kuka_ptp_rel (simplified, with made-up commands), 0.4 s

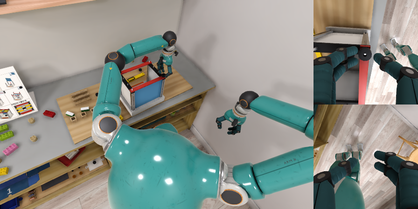R joints -18 139 36 130 127 -63 145, 298 -242 265, 3 1 -100, -6 -100 -1, 31, tips 0 -25 145, 12 23 147, -12 23 147. L joints 99 46 -71 70 -82 98 -80, 549 156 271, 0 0 -100, -59 -81 0, 28, tips 0 23 145, 12 -22 146, -12 -22 146. Torso joints 487. Base. Camera -240 -3 1001, 59 13 -79, 32 -94 8

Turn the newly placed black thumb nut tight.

R: GRIP(30.5)
L: PTP_REL {A1 0.85, A2 -0.23, A3 -1.52, A4 -1.03, A5 1.12, A6 -0.61, A7 49.39}
L: GRIP(31.0)
L: SET_thumb({thumb_x 0.0, thumb_y 1.1, thumb_z 1.0})
L: SET_middle({middle_x 0.0, middle_y -1.0, middle_z 1.0})
